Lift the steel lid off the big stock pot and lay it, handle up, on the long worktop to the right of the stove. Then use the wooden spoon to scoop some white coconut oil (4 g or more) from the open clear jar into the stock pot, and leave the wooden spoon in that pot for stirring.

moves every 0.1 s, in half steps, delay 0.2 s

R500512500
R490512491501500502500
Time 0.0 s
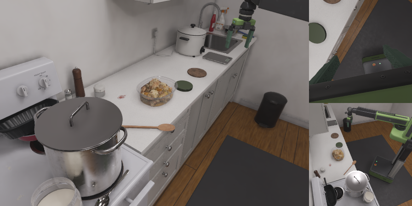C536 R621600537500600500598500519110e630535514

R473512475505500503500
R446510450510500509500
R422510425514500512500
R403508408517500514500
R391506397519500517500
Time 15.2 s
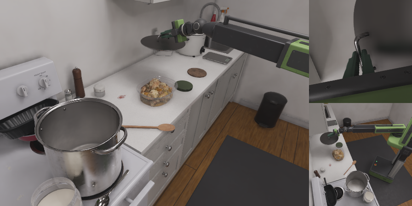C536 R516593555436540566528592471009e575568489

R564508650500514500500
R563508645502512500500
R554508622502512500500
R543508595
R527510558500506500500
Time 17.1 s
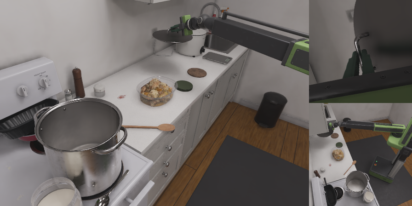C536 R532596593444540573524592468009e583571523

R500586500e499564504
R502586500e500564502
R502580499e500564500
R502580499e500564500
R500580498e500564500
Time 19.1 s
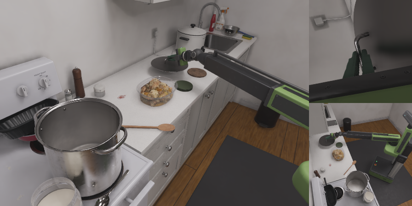C536 R532646593444541572525591467009e583619523

R500568500e501564496
R500556500e502554499
R500544500e502540499
hold
hold
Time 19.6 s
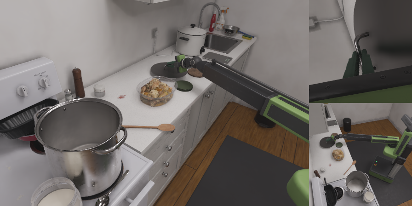C536 R532657593444540572525592468009e583632523

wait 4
R500512500
R500514500
R500518500
R500520498
R500522498e502514499
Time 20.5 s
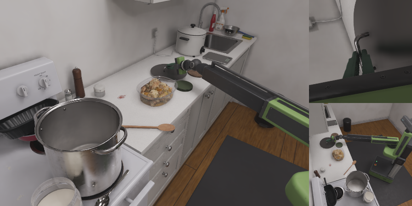C536 R532660593444540572524592468009e583634523

R500522498e500514498
R500522500e502516500
R502522500e500514500
R502522500e500512500
R500510500500500500500e500498500
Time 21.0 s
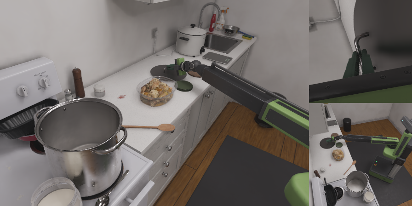C536 R532662593444540572524592468009e584637523

hold
hold
hold
hold
R500512500500500500518
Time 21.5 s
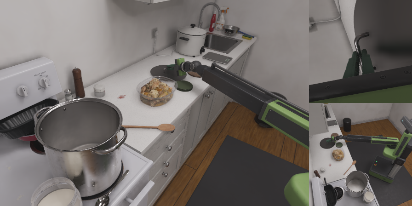C536 R532662593444539573523592468009e584637523

hold
hold
hold
R502510499
R506506491501500502500
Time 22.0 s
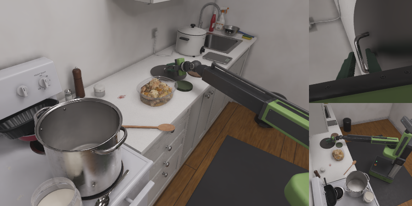C536 R532662593444540572523592468027e584637523

R513500482503500503500
R521494472507500506500
R527490467509500506500
R526492469
R518496476505500503500
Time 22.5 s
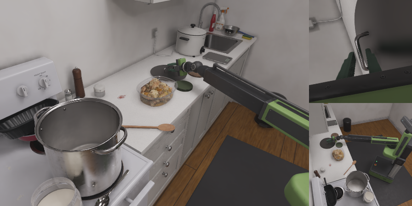C536 R534660590443537573522593470027e585637521

R512502486503500503500
hold
hold
hold
hold
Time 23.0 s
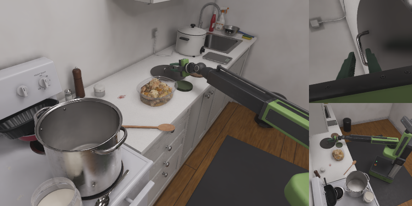C536 R537658586442534574520594472027e589637516

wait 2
R500506500
R500494500e500482500
R500476500e500466498
R500456500e500452498
R500440500e501442496
R500436500e501436496
